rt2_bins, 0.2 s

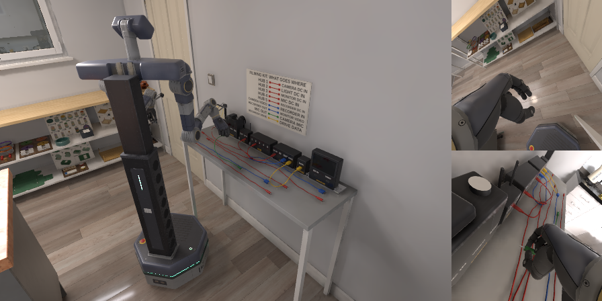R 344 -363 57, 13 0 -99, -65 -76 -8, 0, tips 14 41 104, 18 60 107, 6 45 63, -10 43 56, -22 42 51. L 426 189 109, -4 -22 -97, -46 -86 21, 23, tips 15 -28 124, 23 -66 125, 6 -66 125, -10 -40 66, -21 -39 60. Base. Camera -1172 -741 835, 84 21 -49, 21 -98 -5

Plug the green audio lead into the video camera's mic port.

0 131 127 128 126 129 143 255 128 128 128 128 128 128 128 128 128 128 128 128 128 128 128 128 128 128 128 128 128 194 128 128 128 128 128 128 128 128 128 128 128 128 128 128 128 128 128 128
